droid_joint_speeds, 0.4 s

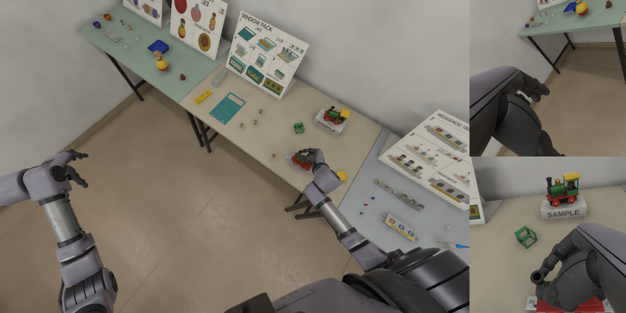R joints -25 22 100 -18 -37 116, 395 -430 93, 60 29 -74, 31 -94 -13, 1, tips 14 34 124, 21 56 125, 5 44 68, -12 41 60, -27 39 54. L joints 24 24 90 24 -77 0, 593 424 250, 0 0 -100, -100 0 0, 96, tips 15 12 123, 26 -105 124, 5 -106 125, -16 -106 122, -40 -102 103. Torso joints 595. Base. Camera 212 -20 882, 34 -13 -93, -36 -93 0

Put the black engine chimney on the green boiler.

[0.01, -0.01, -0.02, 0.00, 0.01, 0.00, 1.00, 0.000, 0.000, 0.000, 0.000, 0.000, 0.000, 0.000, 0.000, 0.000, 0.000, 0.000, 0.000, 0.000, 0.000, 0.000, 0.00, 0.00, 0.00, 0.00, 0.00, 0.00, 0.00, 0.000, 0.000, 0.000, 0.000, 0.000, 0.000, 0.000, 0.000, 0.000, 0.000, 0.000, 0.000, 0.000, 0.000, 0.000, 0.000, 0.000, 0.000, 0.000]
